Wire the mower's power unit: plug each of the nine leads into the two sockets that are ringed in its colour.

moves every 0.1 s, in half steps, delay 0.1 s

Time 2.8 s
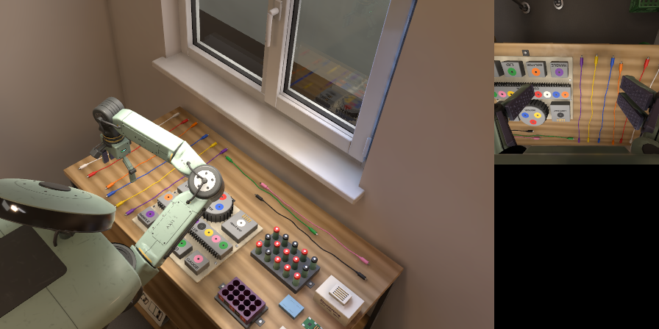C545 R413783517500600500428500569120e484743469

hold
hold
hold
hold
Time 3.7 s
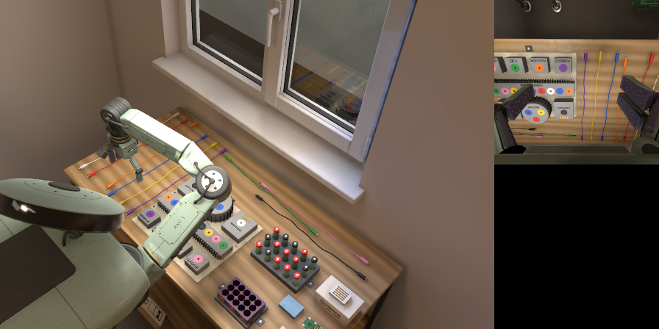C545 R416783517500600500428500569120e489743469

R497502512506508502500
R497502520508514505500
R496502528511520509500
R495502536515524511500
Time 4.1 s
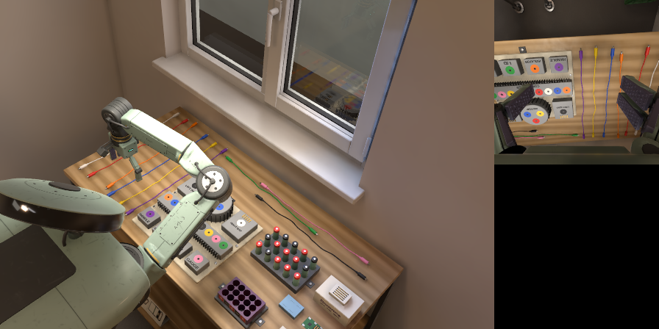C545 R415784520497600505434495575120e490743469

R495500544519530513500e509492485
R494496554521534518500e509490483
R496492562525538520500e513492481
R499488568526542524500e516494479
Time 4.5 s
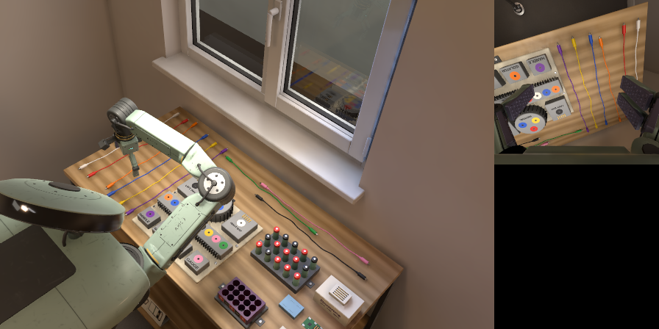C545 R414783532488597523458474587120e492742465

R501482574530544528500e518494475
R502474578532544534500e518496475
R504466579533544538500e518494473
R508456579533544542500e520494469
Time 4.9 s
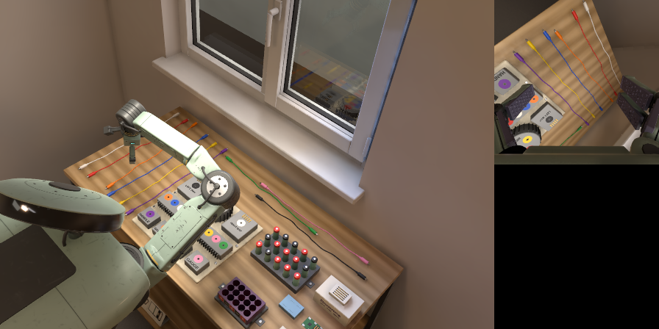C545 R414779547479587545491452587120e494741462

R511448575535540547500e520494467
R513438571535536551500e521492465
R514430563534530557500e519492463
R514424551532524558500e519492461
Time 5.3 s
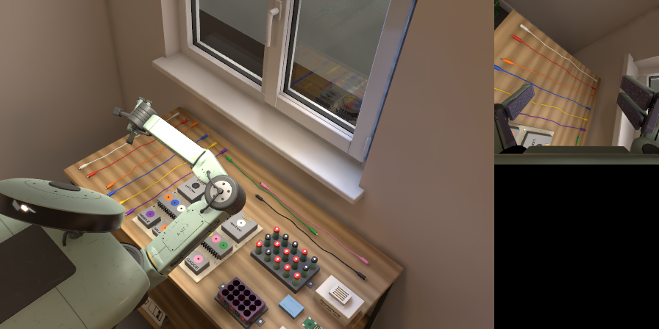C545 R416767563469563571535438570120e498739456

R513422539530516560500e519492461
R510418525528508562500e517492461
R511422509524500562500e517492459
R516426495518494561500e517494457
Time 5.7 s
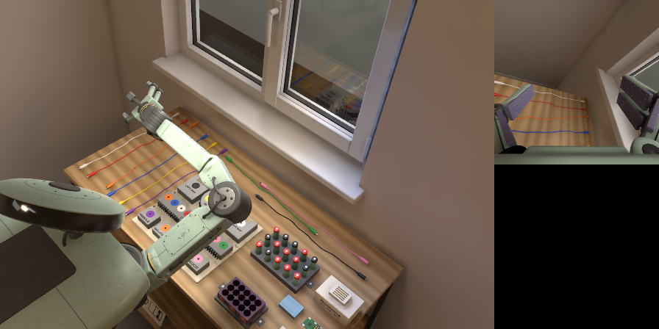C545 R419748570454526585570452553120e502737446

R502418494518484553500e510496475
R478406496523472544500
R459404489526462534500e493502518
R458414477524458528500e494508522
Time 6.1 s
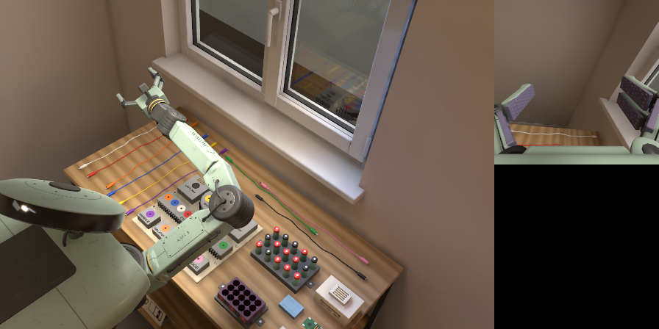C545 R416730568435496576573468560120e502734444

R459428461520452524500e494508524
R464444449515448517500e492504522
R468464442509448511500e491502519
R473478434506448504500e491500519
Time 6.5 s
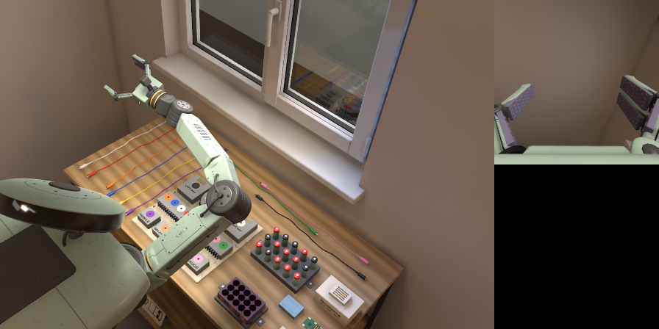C545 R409718560416481551555469578120e501735447

R479492430502448498500e491500517
R485506429499448492500e489500517
R493518429493450487500e489500517
R501524434491454485500e489498515
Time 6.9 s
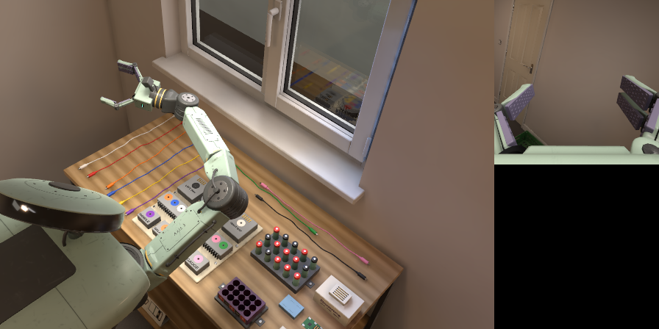C545 R405718543402484513517469594120e498734451

R511532435489456481500e489498515
R516536439487460479500e489498513
R520536445488464477500e489498513
R524534450488466477500e489498513
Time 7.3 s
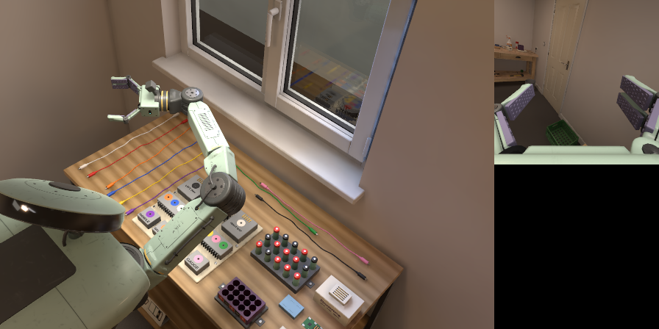C545 R408725531401497487488477597120e496734453

R527532456486472477500e491500513
R529530462488474477500e491500511
R528526468489478479500e491498511
R526522472489482481500e493498510
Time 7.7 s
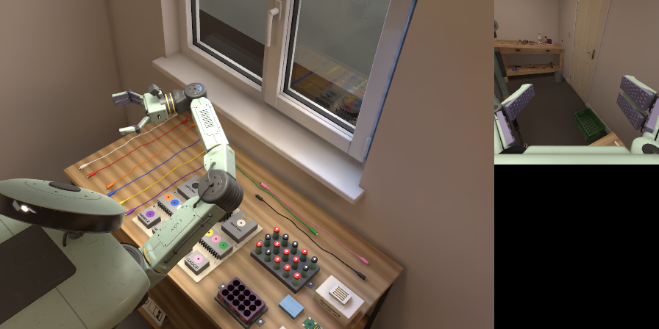C545 R414732522406512467466490594120e495734455

R522518477491486483500e495500508
R517514483493488485500
R515510489495490490500
R511508491496494494500
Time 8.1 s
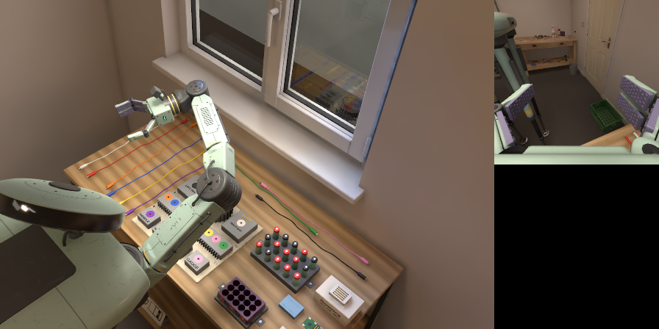C545 R419735517412520457457501590120e494733456

hold
hold
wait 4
R498498500
R494496500500498502500
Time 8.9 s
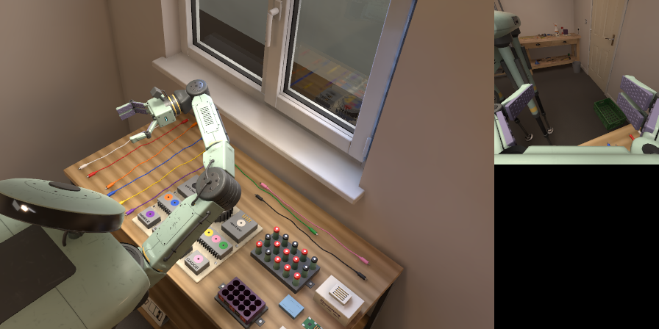C545 R420736517413521455455502589120e493733456

R488492499500496506500
R484490499499496508500
R480486499499494512500
R476482498499494514500e501520520
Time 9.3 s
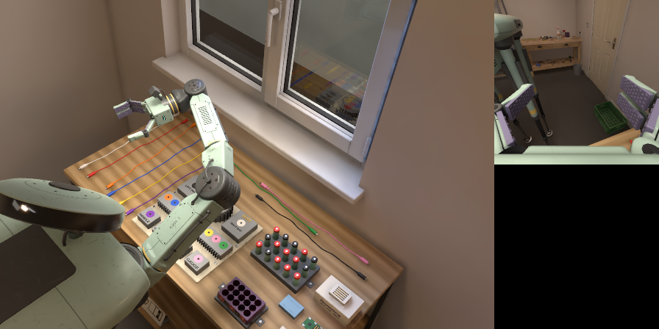C545 R417734516413518454453501588120e493734458

R472478498497492516500e500526522
R470474496497492518500
R468470496496490522500
R466466494496488524500e492530531
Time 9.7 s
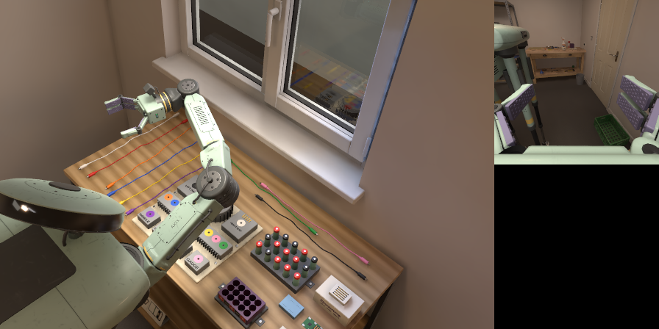C545 R412730516415507448448497585120e492738463

R464462493494488528500e491536535
R466458494492488529500e489538537
R469454492490486529500e485538539
R470452494490484531500e481542541
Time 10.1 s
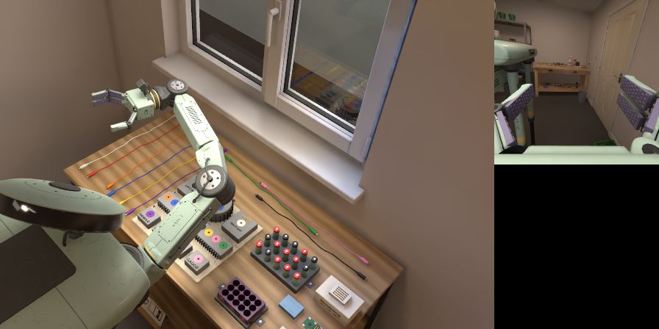C545 R403721514421486440441488580120e489747472

R474450494487484535500e477546544
R478448494483482537500e475552544
R482446497481482537500e469554546
R488448501479480539500e465556544
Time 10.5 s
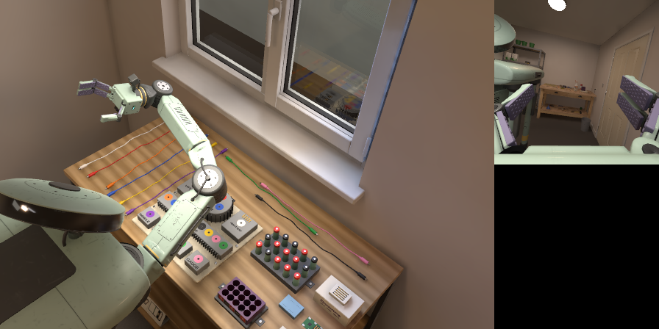C545 R399711513434464434436481574120e485755479

R495448508475478540500e457562547
R501452514473478540500e453566545
R508458523471476540500e449568538
R512464531467474540500e439570540
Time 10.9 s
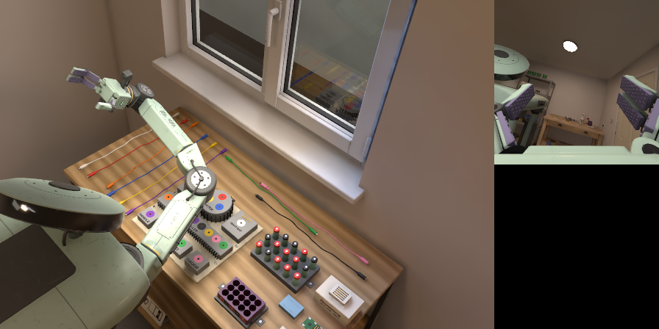C545 R397700514459437434431473567120e476768489

R515470541463472541500e435574536
R519480549461470543500e430578529
R522490558457468545500e420582526
R524498562457466547500e412578520
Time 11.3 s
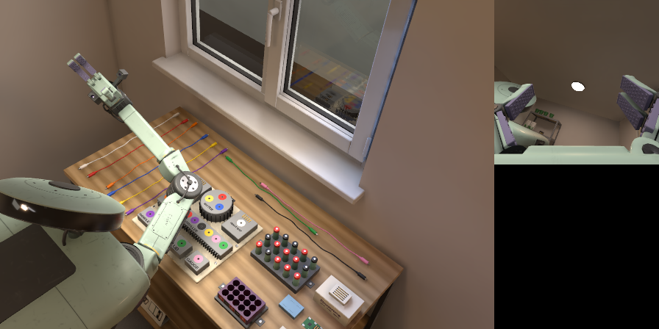C545 R400693523495415448427468560120e462783496

R526500560456466549500e409568514
R529502550456468553500e403562507
R537498537456472557500e404552501
R545492521454474559500e406534497
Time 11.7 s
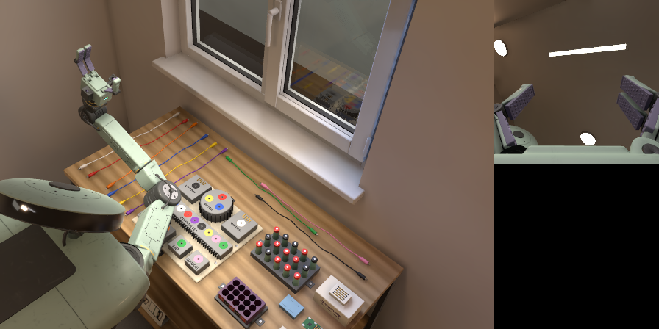C545 R406693535537409481426459553120e443798499

R554490508454476557500e406520495
R558490500452476555500e408510491
R558498500451474547500e413502490
R554508502447468542500e413498486
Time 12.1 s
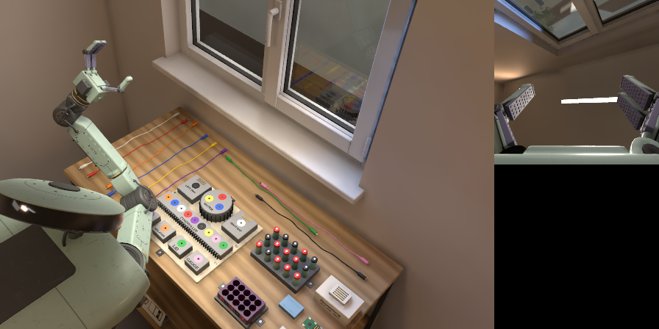C545 R417691538571432519436449557120e423803498

R545522509447464534500e413500480
R537534515448458526500e413498476
R525546518451454517500e414502470
R513554519455450509500e412504464
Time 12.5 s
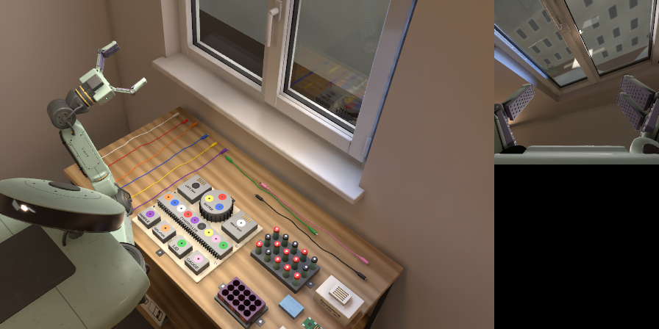C545 R427697541571470563430457557120e400803493

R501560516462448503500e415502460
R493568514468446498500e417504454
R485570509476448492500e423506450
R482572505485450487500e422506442
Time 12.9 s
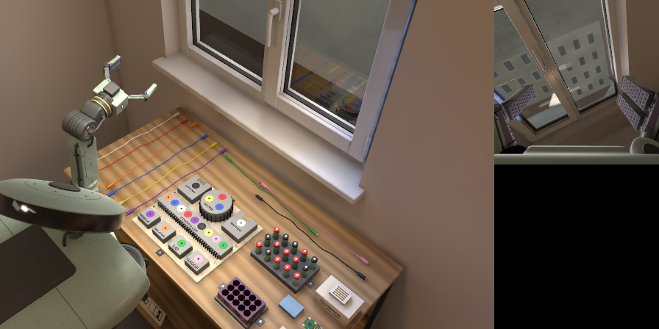C545 R428708544545489589414468540120e387804486

R484566503493456483500e428504443
R496554504504468478500e436500443
R519536513514486475500e446494448
R550516528520506475500e455486459
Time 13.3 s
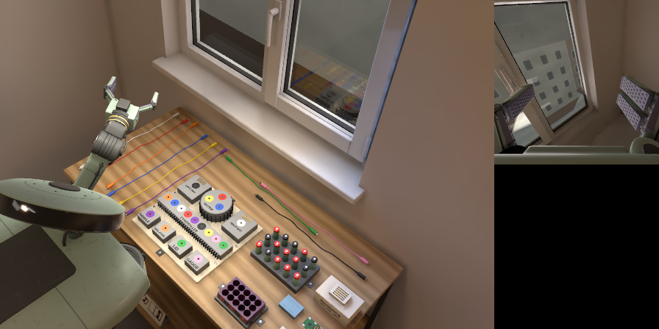C545 R425722545513490599402482511120e372806474

R576504537524524480500e466478470
R586500538521536483500e477476480
R588502534517542487500e479476484
R584510528513546491500e485476489
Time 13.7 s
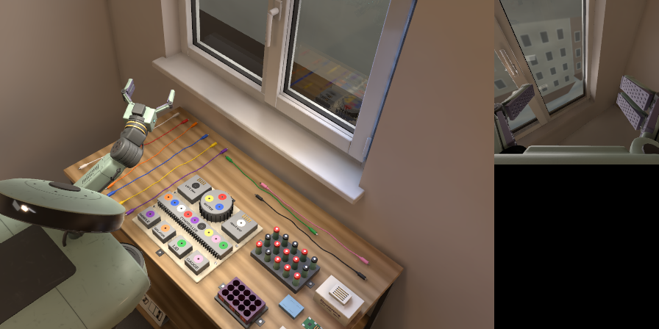C545 R441724553525471592403496525120e364800466

R583520522510548495500e485476489
R575532515506548496500e489476491
R570544509502550498500e487474489
R562554500498548500500e487474489
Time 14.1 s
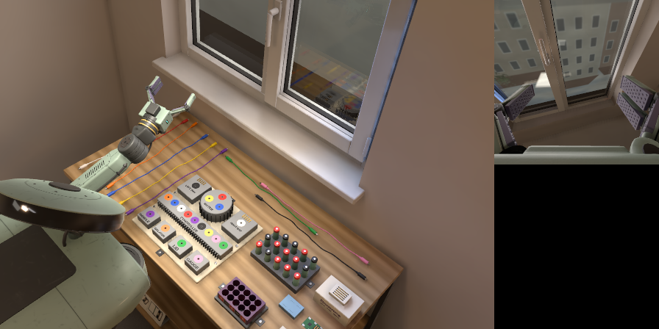C545 R456729557550464579415497552120e362797465

R557564494496548506500e489470491
R551570486499546512500e490472493
R544572475507544521500e490470493
R541572465520540531500e494466498
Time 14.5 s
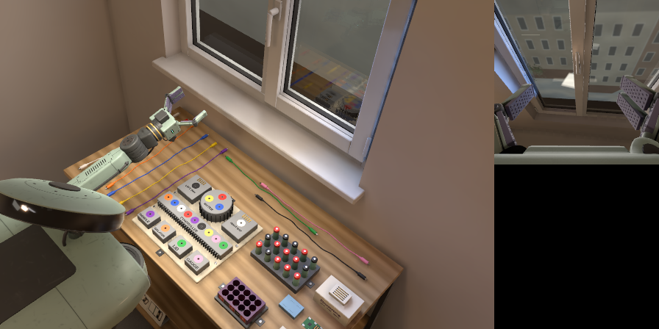C545 R469742556575467557438495578120e360792463

R539574453539536543500e502464504
R540566445563532549500e505462510
R536554444579528546500e509464515
R530542448583526540500e513472519
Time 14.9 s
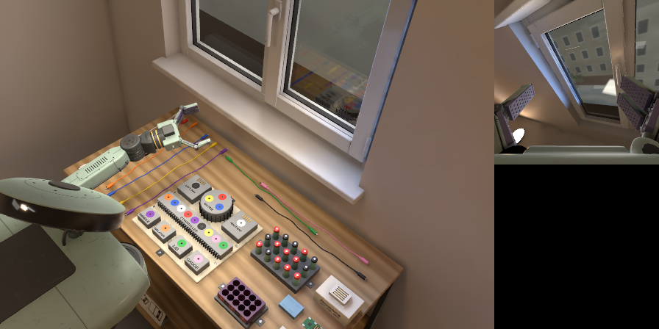C545 R477758547594481527467457584120e360786464

R525534454582524534500e513478517
R519534459578522526500e513478517
R517532461579524522500e513476515
R513530465577524519500e513478515
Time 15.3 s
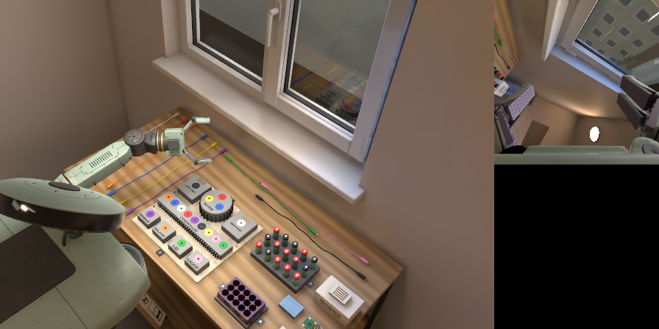C545 R483767536600497503496411545120e362781467

R510532467573526517500e513482515
R506532468569528515500e515480515
R502534472567528513500e513484513
R498532474565530511500e513486513
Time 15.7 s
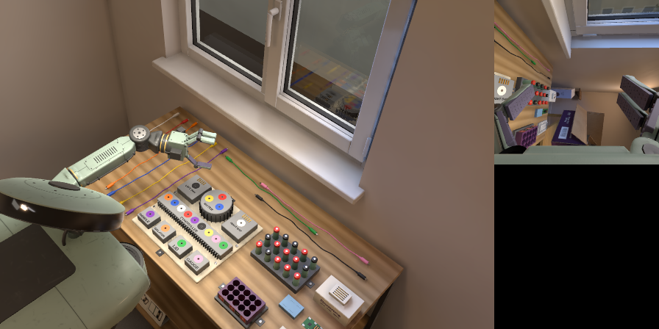C545 R485774529598513487512401491120e365777470

R496530474562532508500e513484513
R494532477556532508500e513480511
R491530481554532508500e513482511
R489528483550534506500e513486511
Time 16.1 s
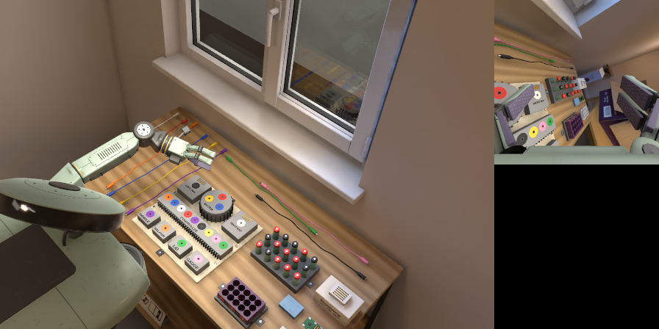C545 R484781524592529474510418444120e367773473

R487528483548534503500e513484511
R485526485546534503500e511486509
R485524487542534503500e511486509
R485524489538534503500e511488509
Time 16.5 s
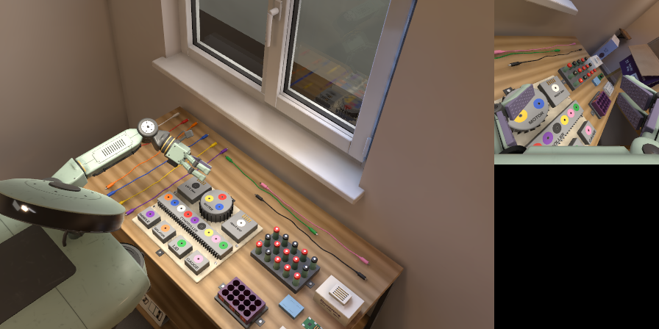C545 R481787520584543465495444418120e370771475

R483522491536532503500e510488507
R483518491532530502500e510490507
R482516493530530502500e510490507
R484516495526530502500e512486507
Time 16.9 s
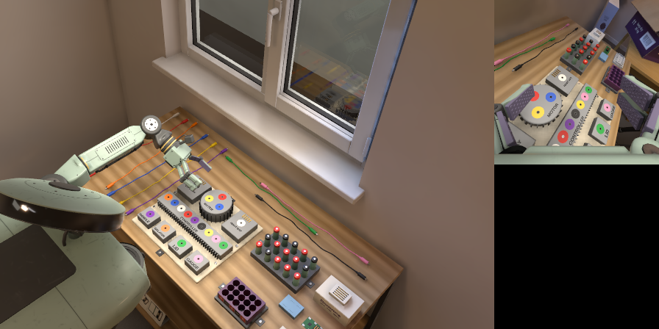C545 R477791518574554460474468409120e372768476

R484514495524528500500e510490507
R484512495520526499500e508492505
R484510497518524501500e508492505
R486510497516522501500e508492505
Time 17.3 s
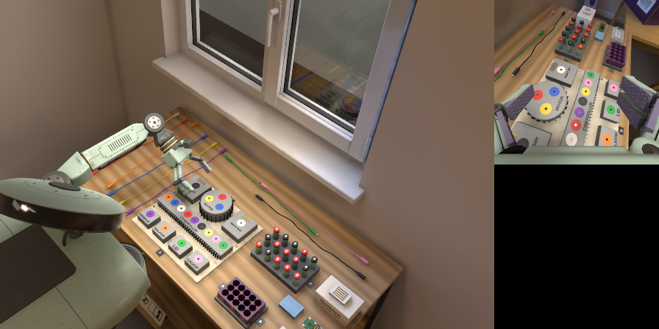C545 R474794517565562456455484412120e374766478

R488508497516520501500e506490502
R488508499514518501500e504490500
R488506499510516499500
R490506499508514499500
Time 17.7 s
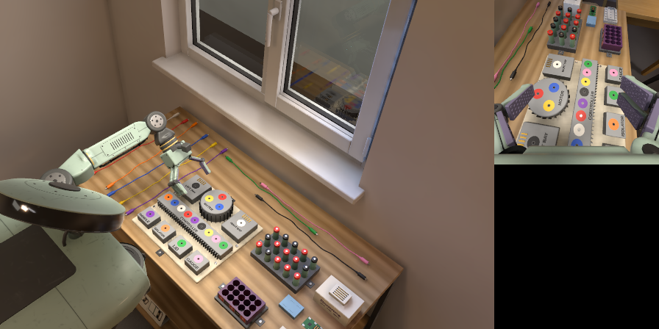C545 R471796516557568454442494419120e375765478

R492504499508512501500
R494502500506510500500
R496502500504506500500e502494500
R496502500504504500500e500492498
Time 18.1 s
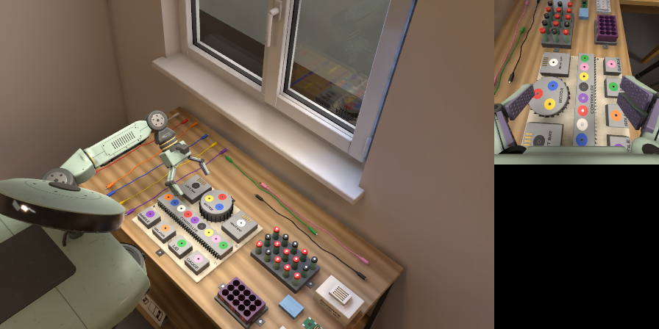C545 R469797516553570453435499424120e376765479

Re500492498
hold
hold
R531502512507500509460
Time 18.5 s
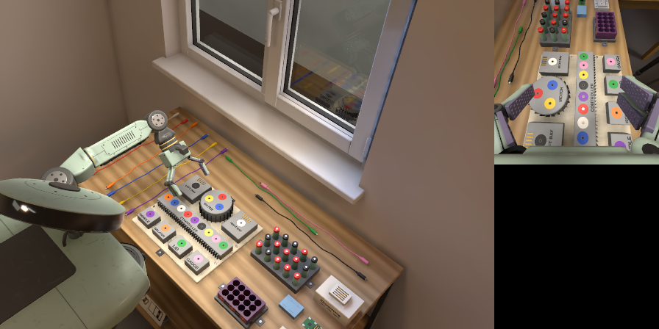C545 R469797516552571453433500426120e376764479

R566504527515500517460
R593504539520502524460
R603506547524500526460
R611506550526500526460e623450543
